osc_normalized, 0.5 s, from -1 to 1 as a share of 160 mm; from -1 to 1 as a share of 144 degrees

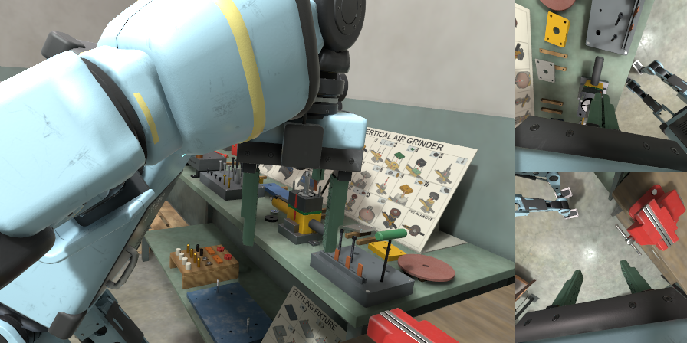R 344 -382 258, -1 -1 -100, 100 0 -1, 68. L 445 168 187, 0 -1 -100, -86 -50 1, 2. Base. Camera 314 -738 407, -2 97 -24, 100 3 7

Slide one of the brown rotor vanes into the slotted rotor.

[0.000, 0.000, 0.000, 0.000, 0.000, 0.000, -0.24, -0.043, 0.232, -0.090, 0.003, -0.003, 0.000, 0.99, 0.000, 0.000, 0.000]
